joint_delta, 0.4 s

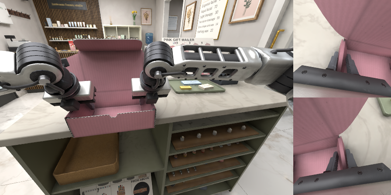R joints 111 33 -93 111 -106 84 -100, 495 -91 916, 60 1 -80, -2 -100 -2, 25. L joints 105 40 -86 112 -108 85 -110, 503 123 914, 59 -5 -81, -5 -100 2, 25. Torso joints 218. Base. Head -12 27. Camera 130 -18 1121, 87 -18 -45, -20 -98 0

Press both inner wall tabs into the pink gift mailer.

R500535495513501507479497 L500531498509496504479497 B500500500
